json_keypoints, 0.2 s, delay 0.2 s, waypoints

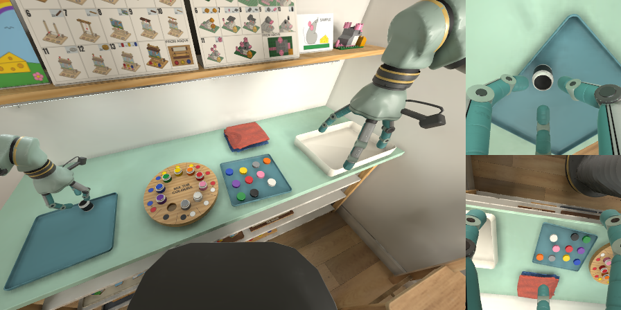R 423 -305 1114, 0 0 -100, 0 100 0, 142, tips 0 -82 147, 71 41 147, -71 41 147. L 431 567 855, 0 0 -100, 7 -100 0, 42, tips 0 29 147, 25 -15 147, -25 -15 147. Base. Camera 107 0 1381, 72 -1 -69, -1 -100 0
{"right": {"points": [423.1, -304.9, 1234.2, 422.9, -385.9, 1114.2, 422.9, -223.8, 1114.2], "thumb": [0.0, -81.8, 146.7], "index": [70.7, 40.8, 146.7], "middle": [-70.7, 40.8, 146.7]}, "left": {"points": [431.0, 566.8, 975.4, 433.2, 535.7, 855.5, 428.9, 597.6, 855.3], "thumb": [0.0, 28.8, 146.7], "index": [25.3, -14.6, 146.6], "middle": [-25.1, -14.6, 146.7]}, "base": [0.0, 0.0, 0.000]}

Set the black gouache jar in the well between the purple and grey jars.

{"right": {"points": [422.9, -305.3, 1234.1, 422.8, -386.2, 1114.0, 422.7, -224.1, 1114.2]}, "left": {"points": [430.7, 567.1, 939.4, 433.2, 536.0, 819.5, 428.9, 597.2, 819.3], "thumb": [0.0, 28.8, 146.5], "index": [25.2, -14.2, 146.5], "middle": [-24.7, -14.1, 146.5]}, "base": [-0.2, 0.0, 0.000]}
